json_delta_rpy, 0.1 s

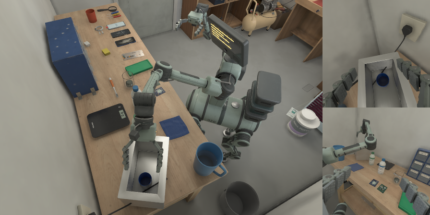R 379 -59 285, 18 97 -18, 98 -19 -5, 116. L 296 779 279, -20 68 -70, 96 27 -1, 100. Camera 160 951 943, 20 -54 -82, -94 -35 0

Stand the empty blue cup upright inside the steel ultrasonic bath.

{"left": {"position": {"x": 3.1, "y": -10.7, "z": -2.3}, "rotation": {"roll": 0.7, "pitch": 0.0, "yaw": -0.2}}}
